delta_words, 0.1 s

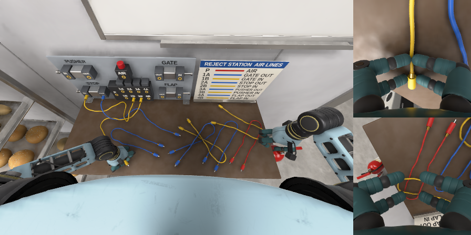R 390 544 164, 0 100 0, -95 0 31, 20, tips 19 -18 109, 19 18 109, -19 18 109, -19 -18 109. L -263 683 126, 0 100 0, 71 0 70, 0, tips 18 7 109, 19 -9 109, -19 -14 108, -19 14 108. Base. Head 1 62. Camera 675, 0 88 47, 100 0 0

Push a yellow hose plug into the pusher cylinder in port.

R left 1 tipaway 0 open 1t500499499i500500500m500500500r500500500 L left 1 down 5 near 2 tipaway 0t500494495i500510492m500511493r500489493 B500500500
